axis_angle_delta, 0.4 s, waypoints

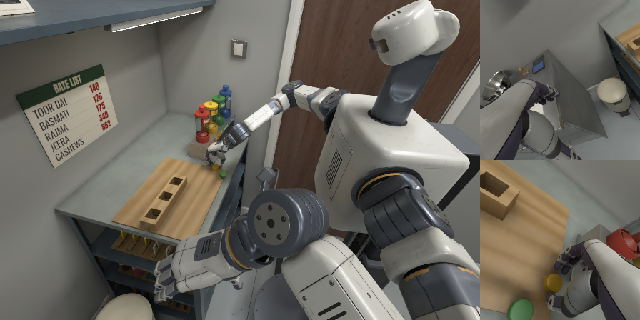R 489 -355 893, 0 1 -100, 94 -33 0, 39, tips 15 20 124, 24 74 125, 6 74 125, -10 40 66, -21 39 60. L 400 310 1185, 0 0 -100, -100 0 0, 96, tips 15 12 123, 21 -106 124, 4 -106 125, -13 -107 122, -28 -104 102. Base. Camera 350 499 1589, 2 -79 -61, -99 -9 7

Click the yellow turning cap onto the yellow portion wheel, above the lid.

right position: 0.0 0.0 -0.8; rotation: -0.96 -0.27 -0.05 0.7; gripper: 2.7; thumb: 0.0 0.6 0.0; index: 0.0 -0.5 0.0; middle: 0.0 -0.7 0.0; ring: 0.0 0.0 0.0; little: 0.0 0.0 0.0
left position: 0.0 0.0 0.0
base: 0.0 0.0 0.0
